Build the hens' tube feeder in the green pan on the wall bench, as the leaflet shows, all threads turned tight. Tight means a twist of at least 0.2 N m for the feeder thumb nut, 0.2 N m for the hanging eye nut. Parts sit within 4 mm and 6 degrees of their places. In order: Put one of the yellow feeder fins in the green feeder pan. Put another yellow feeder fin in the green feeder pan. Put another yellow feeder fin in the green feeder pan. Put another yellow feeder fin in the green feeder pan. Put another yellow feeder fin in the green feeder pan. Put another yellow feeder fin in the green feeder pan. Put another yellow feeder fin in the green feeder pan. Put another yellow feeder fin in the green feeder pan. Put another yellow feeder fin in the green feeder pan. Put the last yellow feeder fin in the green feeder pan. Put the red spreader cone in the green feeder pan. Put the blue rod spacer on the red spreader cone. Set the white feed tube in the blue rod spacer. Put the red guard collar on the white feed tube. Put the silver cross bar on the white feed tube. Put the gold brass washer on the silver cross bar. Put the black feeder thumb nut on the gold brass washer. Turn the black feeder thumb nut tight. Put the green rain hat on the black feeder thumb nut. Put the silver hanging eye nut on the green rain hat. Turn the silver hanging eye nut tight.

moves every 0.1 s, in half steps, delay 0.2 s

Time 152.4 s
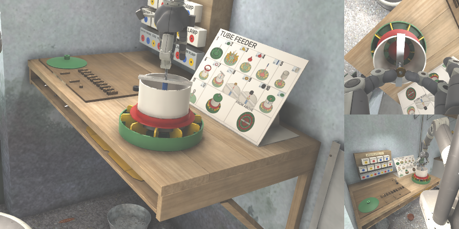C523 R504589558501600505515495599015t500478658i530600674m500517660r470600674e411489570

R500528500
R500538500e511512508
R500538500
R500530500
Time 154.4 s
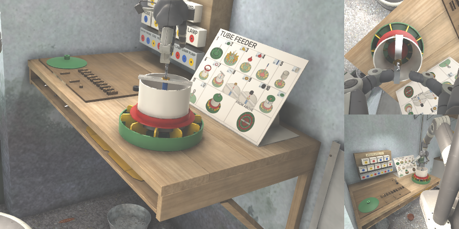C523 R502583563501600505510494599033t500471658i530624658m500527661r470624658e407485571

R463548612500476500500r500501499e483494544
R465564612500476500500
R467570608500478500500r500503497
R470574605500482500500
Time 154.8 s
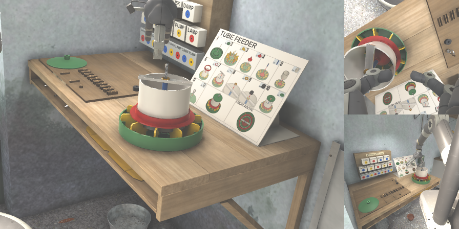C523 R493592587500600505491495599036t500469658i530625657m500529661r470623659e403484580

R470574605500484500500
R469574607500484500500r500503497
R471574607502484500500e510532552
R474574605502486498500
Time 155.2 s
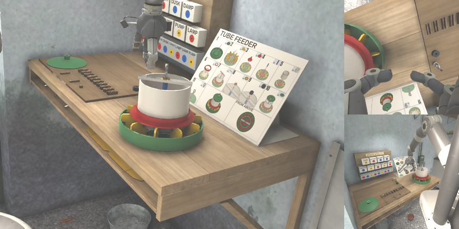C523 R486609611498600504478495597036t500469658i530625657m500529661r470622659e405489590

R474572605500488498500
R475570599500488500500
R479560582502490500500
R485544556502492498500
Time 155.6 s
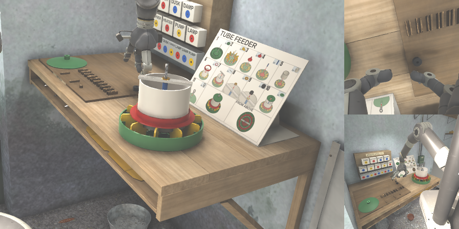C523 R480626634498600504468496595036t500469658i530625657m500529661r470622659e408498602

R491524531
R496508512
hold
hold
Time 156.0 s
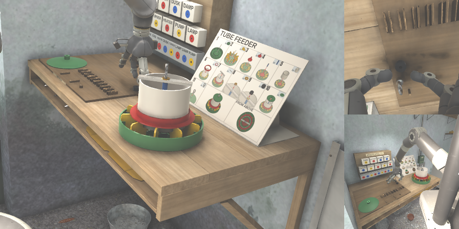C523 R478632643498600504465495593036t500469658i530625657m500529661r470622659e409502606

hold
hold
R500518500
R500538500
R500542500
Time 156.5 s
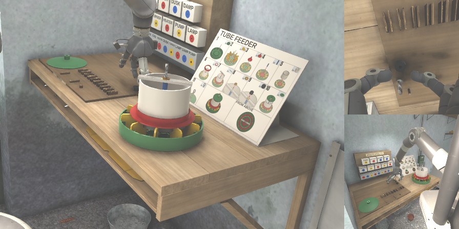C523 R478632642498600505465495593036t500469658i530625657m500529661r470622659e409503606

R500532500t500505500m500495500r500502498
R498518498
R500506498t500505500m500494500
R500502500t500504500m500494500r500503497
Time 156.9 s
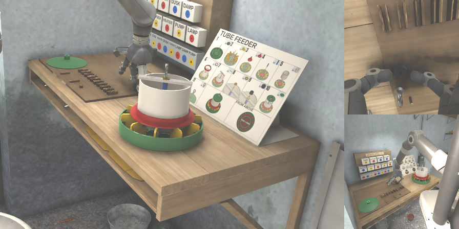C523 R478641642498600505465495593033t500470658i530625657m500527661r470622660e412507607

Rm500494500
Rt500499500m500498499
Rt500501498i500496504m500494496r500501499
R500498500t500504497i500493506m500490494r500497502
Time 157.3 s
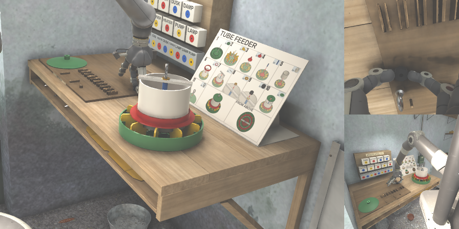C523 R478641642498600505465495593025t500474658i530625657m500522661r470621660e412507607

R500488500t500506497i500493506m500489495r500494505
R500472498t500508497i500492506m500489496r500493506e488484500
R502446488500498500500i500492506r500495504e481470491
R504426474500496500500i500492506r500495503e479456477
